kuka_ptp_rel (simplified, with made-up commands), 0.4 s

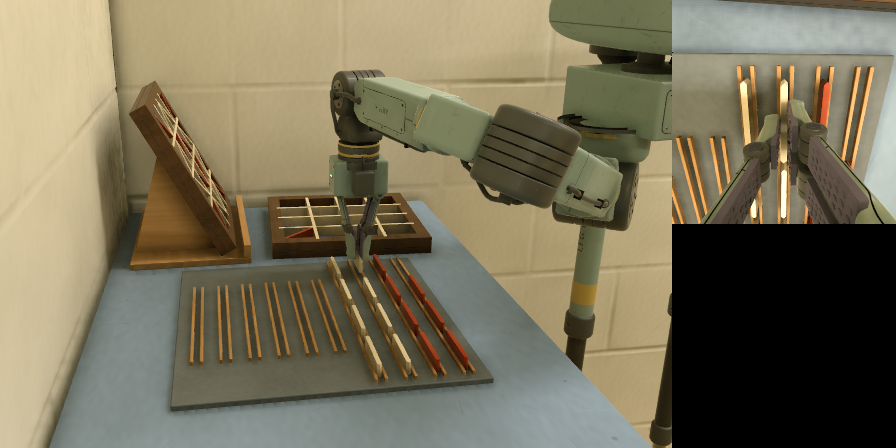R joints -42 108 75 127 67 91 13, 550 -155 873, 0 0 -100, -98 18 0, 5. Torso joints 560. Base. Camera 956 851 1281, -33 -89 -32, -94 34 0

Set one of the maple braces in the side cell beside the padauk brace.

PTP_REL {A1 10.08, A2 2.87, A3 -1.41, A4 -8.96, A5 -2.69, A6 3.25, A7 -12.97}
GRIP(0.0)
